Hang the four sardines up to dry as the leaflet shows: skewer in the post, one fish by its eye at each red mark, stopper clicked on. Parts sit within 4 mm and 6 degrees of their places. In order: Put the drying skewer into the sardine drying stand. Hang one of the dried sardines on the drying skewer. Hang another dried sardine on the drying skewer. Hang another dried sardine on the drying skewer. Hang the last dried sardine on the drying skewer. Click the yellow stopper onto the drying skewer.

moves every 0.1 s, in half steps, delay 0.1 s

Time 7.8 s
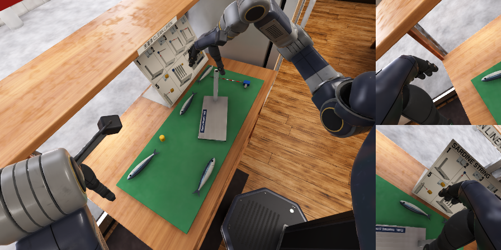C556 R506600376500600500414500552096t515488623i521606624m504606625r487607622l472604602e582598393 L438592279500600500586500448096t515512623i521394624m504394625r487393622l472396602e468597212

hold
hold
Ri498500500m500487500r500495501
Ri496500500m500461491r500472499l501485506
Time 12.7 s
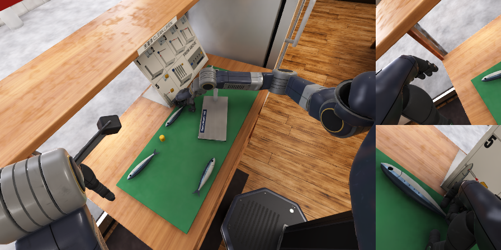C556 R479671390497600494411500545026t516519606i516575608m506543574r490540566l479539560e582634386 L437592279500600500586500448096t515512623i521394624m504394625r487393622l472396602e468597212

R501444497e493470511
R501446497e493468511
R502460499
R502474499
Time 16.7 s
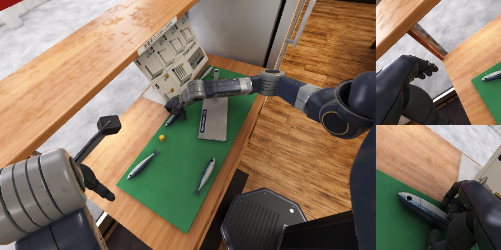C556 R468673381496600494419500559026t516519606i517575608m506543574r490540566l479539560e570632384 L438592279500600500586500448096t515512623i521394624m504394625r487393622l472396602e468597212

R502492499i501495500
R502492499t501502500i501495500
Ri501495500
Rt501503500i500495500
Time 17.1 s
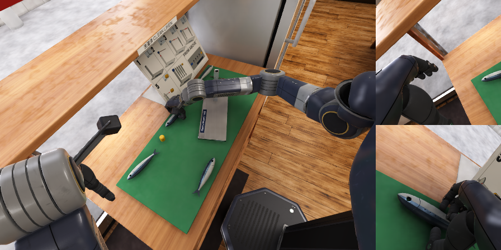C556 R469672381496600494419500559019t516523606i517569608m506543574r490540566l479539560e570631384 L437592279500600500586500448096t515512623i521394624m504394625r487393622l472396602e468597212

Rt500503500i500495500
Rt501504500i500501500
Rt501504500
Rt500500499i500498499l500500499
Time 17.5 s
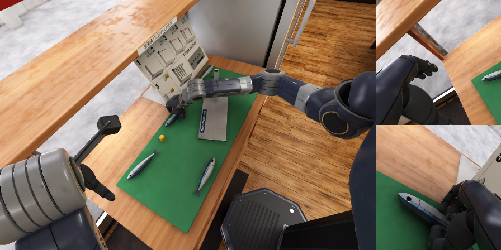C556 R469671381496600494419500558013t517526606i518564608m506543574r490540566l479539560e570631384 L437592279500600500586500448096t515512623i521394624m504394625r487393622l472396602e468597212

Rt500501499i501494498m500500498r500501498l500500498
Rt500503499i501492498m500500497r500500497l501500497
Rt500506499m500500497
Rt500506498m500500497r500500497l501501497
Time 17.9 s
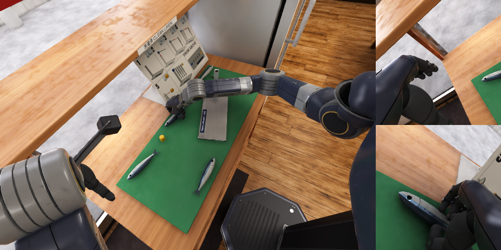C556 R469671381496600494419500558013t518526606i518564608m506544573r490540565l479539558e570631384 L437592279500600500586500448096t515512623i521394624m504394625r487393622l472396602e468597212

R502498499m500500497r500500497
R503494501m500500497l500500498
R502486499i501493497m500500497r500500497l500500498
R502476496
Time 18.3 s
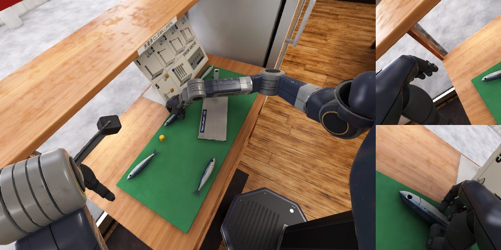C556 R469671381496600494419500558012t518527607i517565609m506544569r490540561l479540555e570631384 L437592279500600500586500448096t515512623i521394624m504394625r487393622l472396602e468597212

R502468492t499504497m500500497r500500497l500501498
R505470472
R506476446500498500500m500500497r500501498l500501498
R508484414500496500500e480496493
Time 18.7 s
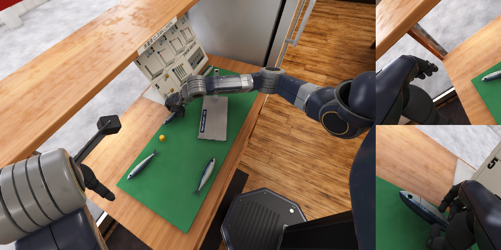C556 R469665378496600494419500559012t518527607i517565609m506544566r491540558l479541553e569629384 L437592279500600500586500448096t515512623i521394624m504394625r487393622l472396602e468597212

R510490393500494500500e472498488
R512494385500494500500m500501499r499501499l500501499e464502482
R513498382499494498500e458504476
R513498382499494498500e451500471
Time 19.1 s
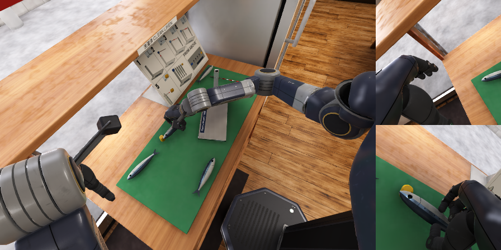C556 R471663356495600494417499555012t518527607i517565609m506544564r490541557l478541552e563629382 L437592279500600500586500448096t515512623i521394624m504394625r487393622l472396602e468597212

R513498386500494500500t499504498r500501499
R511504403
R510512425500496500500
R506520455
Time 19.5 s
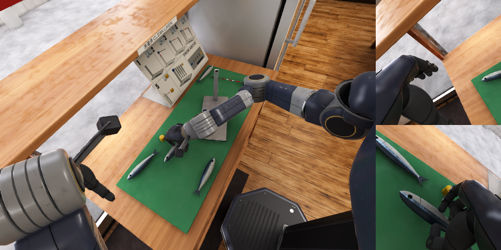C556 R473663332496600494415500552013t518527607i517565609m506545563r490542556l478542551e553630375 L437592279500600500586500448096t515512623i521394624m504394625r487393622l472396602e468597212

R504526479
R501526495
R502522499e505506501
R503514501
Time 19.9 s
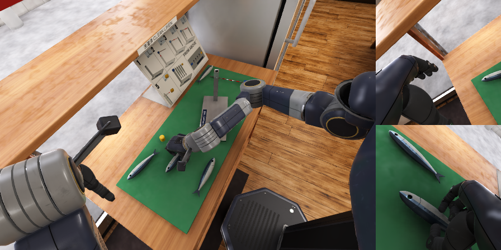C556 R473669325496600494414500551013t518527607i517565609m506545563r490542556l478542551e551633372 L437592279500600500586500448096t515512623i521394624m504394625r487393622l472396602e468597212

R503508501
hold
hold
hold
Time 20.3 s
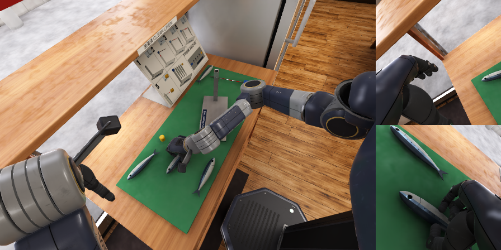C556 R473671325496600494414500551013t518527607i517565609m506545563r490542556l478542551e551633372 L437592279500600500586500448096t515512623i521394624m504394625r487393622l472396602e468597212

hold
Li501500500r500508501l500501501
Li502500500m501500500r500538496l502520507
Lm502500500r502563471l505552499
Li502500500r502555450l507563471
Lr502528451l505543452
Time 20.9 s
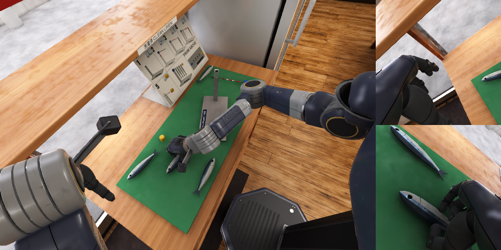C556 R473671325496600494414500551013t518527607i517565609m506545563r490542556l478542551e551633372 L437592279500600500586500448096t515512623i523394624m505394625r488446607l475433608e468597212

Lr501505472l502514460
Ll501500484
Lr500499497l501500498
Rt500502499i501496498 Lt500492501i500511501m500508500r500500498l500500497
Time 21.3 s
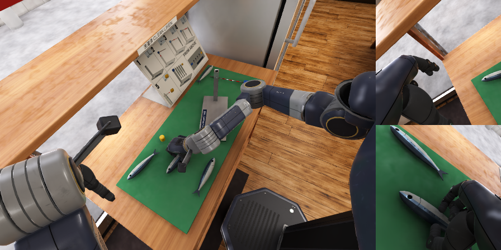C556 R473671325496600494414500551013t518527607i517565609m506545563r490542556l478542551e551633372 L437592279500600500586500448096t515512623i524395624m506394625r490460568l479461563e468597212

Rt501500500i500499500 Lt500488501i500515501m500512500e501496495
Rt500498500i500502500 Lt500488501i500513500m500512500
Rt499497500i499503500 Lt500488500i500511500m500512500
Rt499495500i500505500 Lt500487500i500512500m500512500l501500500
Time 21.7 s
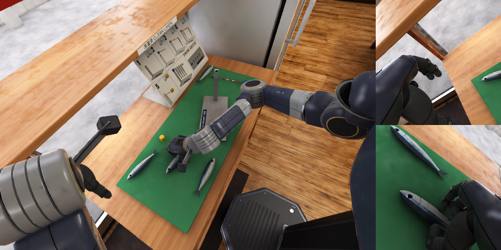C556 R473671325496600494414500551014t518526607i517565609m506545563r490542556l478542551e551633372 L437592279500600500586500448077t515500624i524410625m506406625r490460566l478461560e468597211

Rt499494500i499507499m500499503r500499502l500499501 Lt500487500i500513500m500512500
Rt499497499m500500506r500497503l501498505 Lt500488500i500512500m500512500
Rm500498507r500499506l500499503 Lt500489500i500510500m500512500
Ri500501500m500500506r500499504l501498506 Lt500490500i500505500m500511500
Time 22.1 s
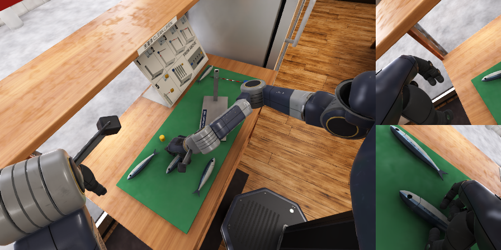C556 R473671325496600494414500551023t517521606i517573608m506544567r490540558l478540554e551633372 L437592279500600500586500448047t515485624i524425625m506421625r490460566l479461560e468597211

Rm500500505r500500503 Lt500498500i500503500m500505500
Rr500500502 Lt500498500m500503500
Ri500499500m500500502r500500502l500500502 Li500502500
Rm500500501r500500502 Lt501490498i499506499m500505498r500500498l500500498
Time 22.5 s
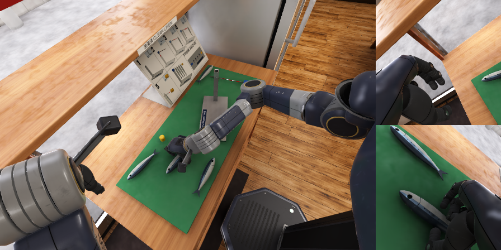C556 R473671325496600494414500551022t517521606i517573608m506544573r490540563l479539558e551633372 L437592279500600500586500448035t515480624i524429625m506429625r490460566l479461560e468597211

Rr500500502 Lt500498500i500502500m500501500r501500500l500499500
Rm500500501r500500502 Lt500499500i500499500r500500501l500500501e503492494
Lr500500501l500500501
L503496501e504486491
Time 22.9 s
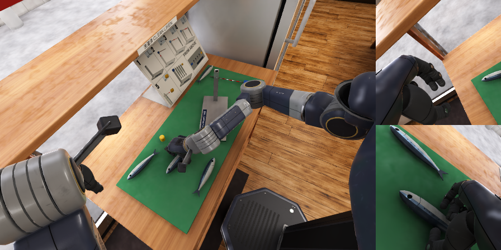C556 R473671325496600494414500551022t517521606i517572608m506543574r490540565l479539559e551634372 L437593279500600500586500448030t515476624i524431625m506431625r490460566l479461560e468596211

Le505484488
R503496501
R501490502 Le504490491
R505480504
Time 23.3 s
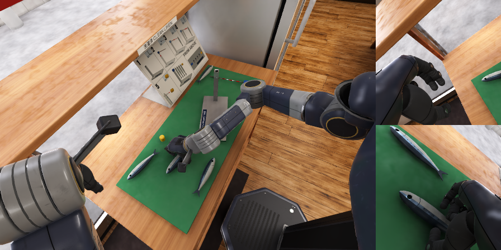C556 R473670325496600494414500551022t517521606i517572608m506543574r490540566l479539559e551634372 L437592279500600500586500448031t515476624i524430625m506430625r490460566l478461560e469594209

R508470507 Le504490491
R521468516504500500500
R539472531510500501500
R557482548513502502500e542492536 L504498500
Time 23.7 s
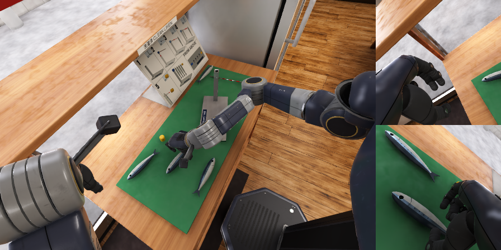C556 R476665328496600497414498551022t517521606i517572608m506543574r490540566l479539559e552631374 L437592279500600500586500448031t515476624i524430625m506430625r490460566l478461560e470591207

R574492564517502502500e559492542
R586496573521502500500e574494545
R589498574521502500500e588498544
R590498575521502500500e594492538 L502498499
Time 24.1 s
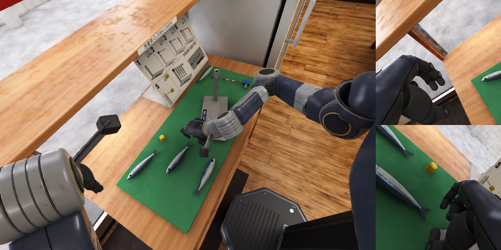C556 R493663343495599510415490552022t517521606i517572608m506543574r490540566l479539559e565630382 L438592279500600500586500448031t515476624i524430625m506430625r490460566l478461560e470591207

R587496575521500500500e603486535
R585496576518500499500e614480529
R586496577517500497500e622474520
R584494578516500495500e630472509
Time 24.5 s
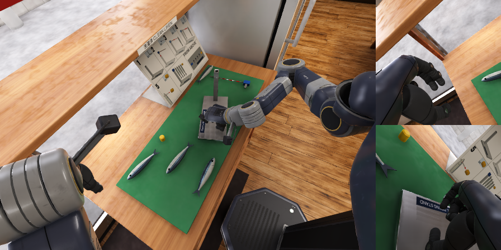C556 R512662360495597524415483550022t517521606i517572608m506543574r490540566l479539559e589627390 L437592279500600500586500448031t515476624i524430625m506430625r490460566l478461560e470591207

R581492580514500496500e635464494
R578492584513500495500e640456482 L502498499
R577492585512500493500e633454467
R574490589509500492500e619448454 L502498499
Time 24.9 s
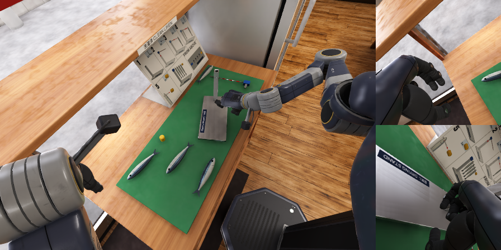C556 R530661379498594535414481548022t517521606i517572608m506543574r490540566l479539559e619619389 L438592279500600500586500448031t515476624i524430625m506430625r490460566l478461560e470591207

R571488591506500490500e606442451 L502498499
R567486593505500488500e579438452
R562486596505500488500e558438460
R557486594502502487500e538438469
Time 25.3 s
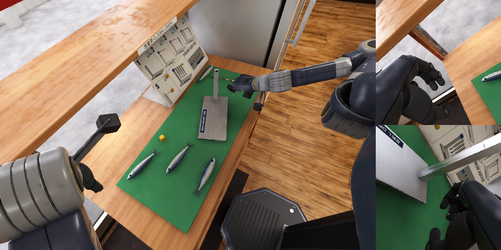C556 R545658399506592539413486547022t517521606i517572608m506543574r490540566l479539559e642606378 L438592279500600500586500448031t515476624i524430625m506430625r490460566l478461560e470591207

R550486591500502488500e520440479
R539486577500502488500
R528490553499502491500
R515492530
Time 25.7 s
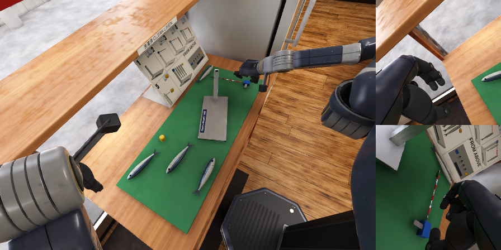C556 R556655418515591539412494548022t517521606i517572608m506543574r490540566l479539559e647593373 L438592279500600500586500448031t515476624i524430625m506430625r490460566l478461560e470591207

R507496512
R503498501502500499500
hold
hold
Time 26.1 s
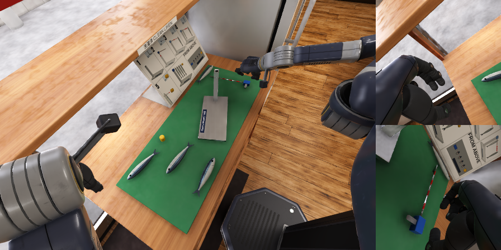C556 R557655421516591539412495548022t517521606i517572608m506543574r490540566l479539559e647592373 L438592279500600500586500448031t515476624i524430625m506430625r490460566l478461560e470591207

hold
hold
R501500497 L502496496
hold
L502498496
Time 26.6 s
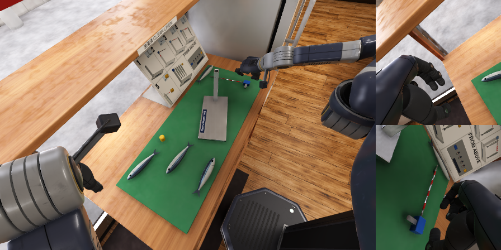C556 R557655420516591539412495548022t517521606i517572608m506543574r490540566l479539559e647592373 L438591279500600500586500448031t515476624i524430625m506430625r490460566l478461560e470591207

R501498497
hold
R501500497
R502508499
R502520496
R502534496
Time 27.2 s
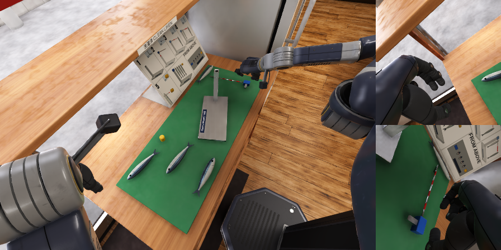C556 R557656420516591539412495548022t517521606i517572608m506543574r490540566l479539559e647593373 L438591279500600500586500448031t515476624i524430625m506430625r490460566l478461560e470591207

R504544495e500530504
R503542498
R501538497
R501532497
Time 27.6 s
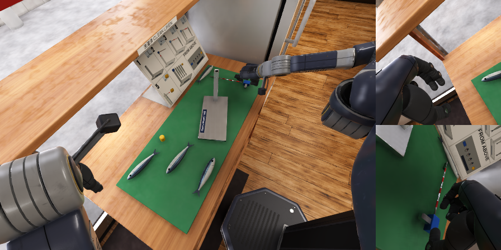C556 R557665420516591539412495548022t517521606i517572608m506543574r490540566l479539559e647599373 L438591279500600500586500448031t515476624i524430625m506430625r490460566l478461560e470591207

R502524496
R503516498
R502510499
hold
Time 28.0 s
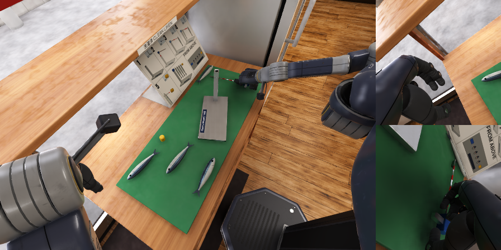C556 R557671420516591539412495548022t517521606i517572608m506543574r490540566l479539559e647604373 L438591279500600500586500448031t515476624i524430625m506430625r490460566l478461560e470591207

hold
hold
Rt501505500i501495500
hold
Ri501495500
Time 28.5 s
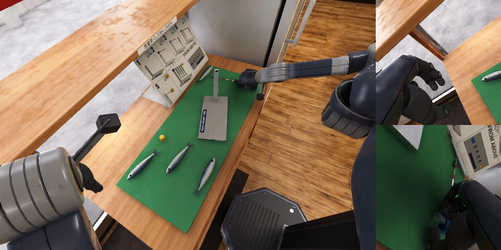C556 R557671420516591539412495548019t517523606i517570608m506543574r490540566l479539559e647605373 L438591279500600500586500448031t515476624i524430625m506430625r490460566l478461560e470591207

Ri500495500
Rt500501500i500495500
Rt500502500i500495500
Rt500503500i501495500
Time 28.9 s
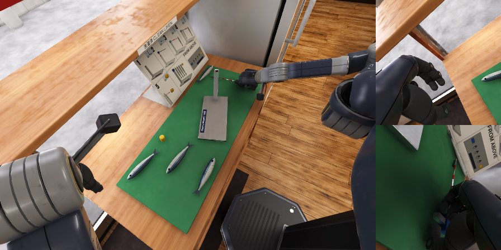C556 R557671420516591539412495548012t517527606i518564608m506543574r490540566l479539559e647605373 L438591279500600500586500448031t515476624i524430625m506430625r490460566l478461560e470591207

Rt500504500i501495500
Rt500504500i501495500
Rt500504500i500495500
Rt500504500i500495500
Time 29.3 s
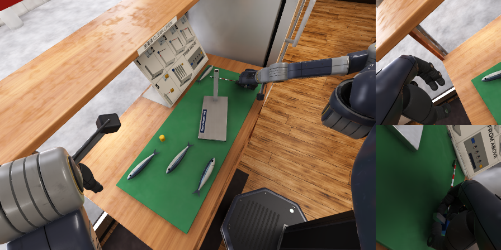C556 R557671420516591539412495548005t517531606i519558608m506543574r490540566l479539559e647605373 L438591279500600500586500448031t515476624i524430625m506430625r490460566l478461560e470591207

Rt500503500i500495499
Rt500501500i500499499
Rt501505497i502493496m500500499r500500499l500500499
Rt502511494i503488492m500500497r500500497l500500497
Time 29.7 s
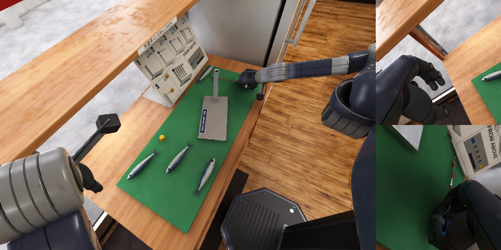C556 R557671420516591539412495548002t517533607i518556609m506543574r490540566l479539559e647605373 L438591279500600500586500448031t515476624i524430625m506430625r490460566l478461560e470591206

Rt502516491i503484489l501500497
Rm500500497r500500497
Rt501516492i504483489m500500497r500500497l501501498
R501498497m500500497l501501498
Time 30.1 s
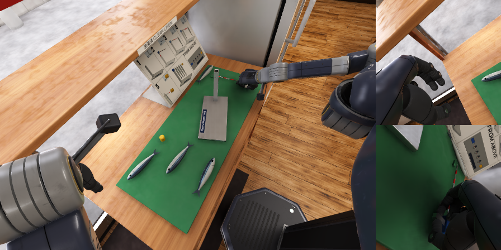C556 R557671420516591539412495548000t518535606i519555608m507544571r490540562l479539556e647605373 L438591279500600500586500448031t515476624i524430625m506430625r490460566l478461560e470591207

Rt501516491m500500497r500500497l500500498
Ri504483488m500500497r500500497l500500498
hold
Rm500500497r500501498l500501498
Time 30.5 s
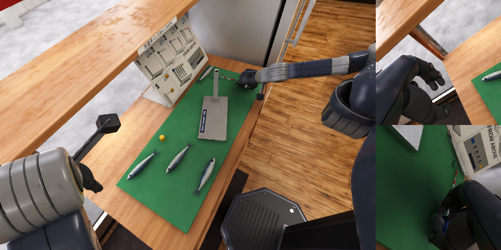C556 R557671420516591539412495548000t518535606i519555609m507544567r490540559l479540554e647605373 L438591279500600500586500448031t515476624i524430625m506430625r490460566l478461560e470591207

hold
Rm500500497l500501498
Rm500501498r499501499
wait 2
R502492499r500501499l500501500 L512496509504500500500
R502486499 L525492523511502498500
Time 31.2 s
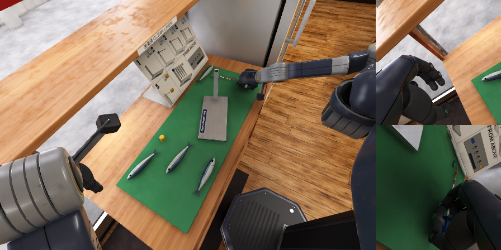C556 R557671420516591539412495548000t518535606i519555609m507545563r490541557l478541551e647605373 L438591279500600500586500448031t515476624i524430625m506430625r490460566l478461560e470591207

R501474497 L542486541517504497500e497500511
R497462495503500501500 L555480559522506494500e497492515
R489448488511496503500 L562476571527506494500e496490521
R478436482520492502500 L564474579528508493500e494492529
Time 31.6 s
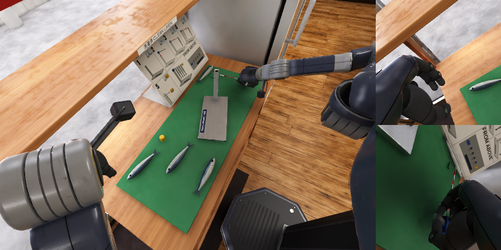C556 R557666419516590540412494548000t518535606i519555609m507545563r490542556l478542551e648601373 L446589288503599512584504446031t515476624i524430625m506430625r490460566l478461560e470590209

R471426473528490505500 L561474582527508491500e490498543
R462420466536486507500 L560476583525508490500e489502553
R460420463540482509500 L561480585522508490500e491500556
R463420459542480508500 L563484586522510490500e493502560
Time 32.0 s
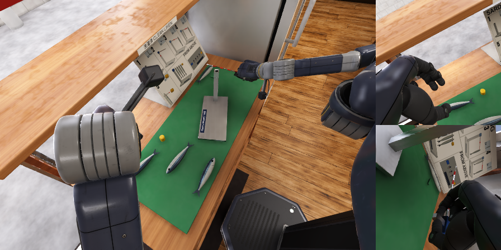C556 R550650415509581559409482538000t518535606i519555609m507545563r490542556l478542551e648600373 L460583308510595531582510443031t515476624i524430625m506430625r490460566l478461560e468589218

R465424455542478508500 L565490585519510489500e495506563
R463430452540476509500 L567496584514508488500e497510575
R464438449540476509500 L568504583508508486500
R462444446542476508500 L571510584505508485500
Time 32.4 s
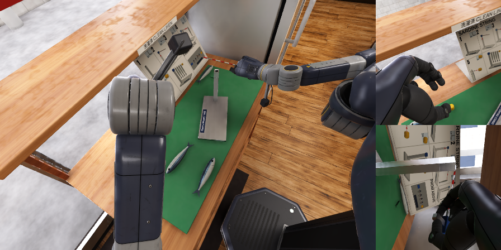C556 R541632406492559581407468515000t518535606i519555609m507545563r490542556l478542551e647604373 L475581327521589541578510439031t515476624i524430625m506430625r490460566l478461560e467590233

R460452442542474508500e483540510 L570514577502506487500
R456456440541474511500e477544513 L564514567501504490500
R454462436541474511500e471550514 L549510548500504493500
R450466434541474511500e466550517 L530508529
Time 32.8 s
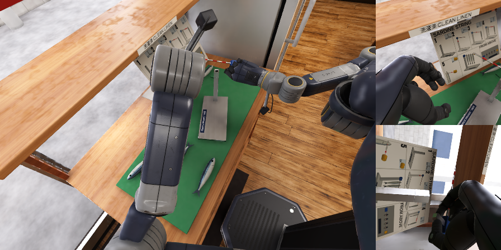C556 R531621395473530591409461486000t518535606i519555609m507545563r490542556l478542551e644612376 L490584345531585542576504435031t515476624i524430625m506430625r490460566l478461560e469590249

R445472432541474511500t501516491i504482487r500501499e458550519 L513504511501500497500
R443476433540474509500e454544520
R442478432540474509500e447536521 L501498497
R440478433541476511500e443530526
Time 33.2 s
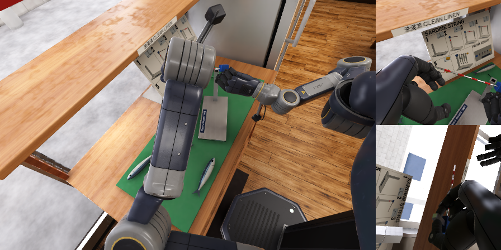C556 R518613380454500589418464457000t518534606i519555609m507545563r490543556l478542551e635623380 L494585349534585541576502434031t515476624i524430625m506430625r490460566l478461560e471590253

R441474434539476512500e436518525
R443470433538476510500
R448466433537478509500
R453464439535480508500
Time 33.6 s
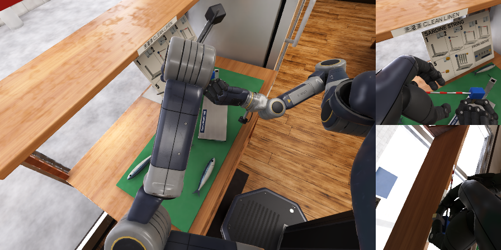C556 R505607366440471574430474433000t518534606i519555609m507545563r490543556l478542551e621627385 L494585350534585541575502434031t515476624i524430625m506430625r490460566l478461560e471589253

R466470453526486506500
R479478468516492504500
R491488484508494502500
hold
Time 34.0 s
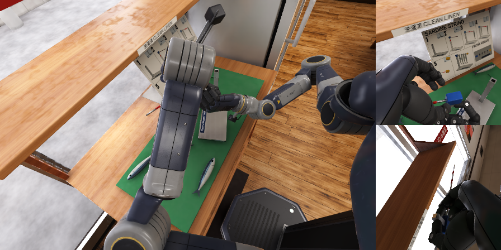C556 R496600355434454560439486422000t518534606i519555609m507545563r490543556l478542551e610625389 L494585349534585541575502434031t515476624i524430625m506430625r490460566l478461560e471589253

hold
L503506501503504501500
R501498497 L502514503506508499500
L504522507506508499500
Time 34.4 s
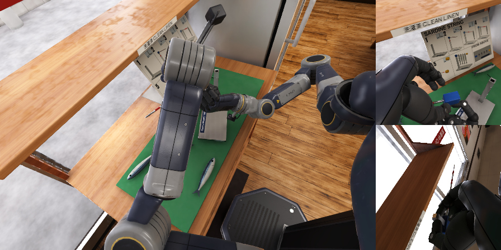C556 R496600354433454559440487421000t518534606i519555609m507545563r490543556l478542551e610625389 L495585350534584541575503433031t515476624i524430625m506430625r490460566l478461560e471590253

L508524509504506500500
L510524510503504501500
L511520507
L509516504
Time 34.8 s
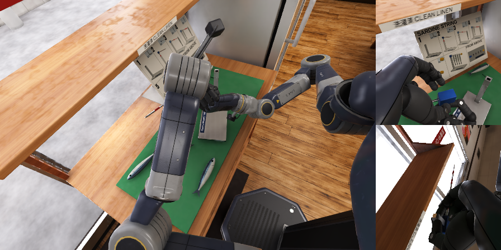C556 R496600354433454559440487421000t518534606i519555609m507545563r490543556l478542551e610625389 L496590352537583543571504430031t515476624i524430625m506430625r490460566l478461560e470596253

L506510503
hold
hold
L501500497
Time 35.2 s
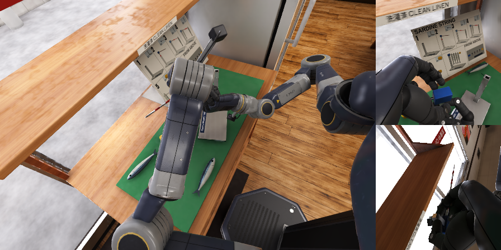C556 R496600354433454559440487421000t518534606i519555609m507545563r490543556l478542551e610625389 L497593354537583543571505430031t515476624i524430625m506430625r490460566l478461560e470597254

hold
Lt500496500i500504500m500504500
Lt500495500i500505500m500505500
L501498497503498501500m500505500e499492494
Lt500496500i500505500m501505500e498494492
Lt500497500i500505500m501505500
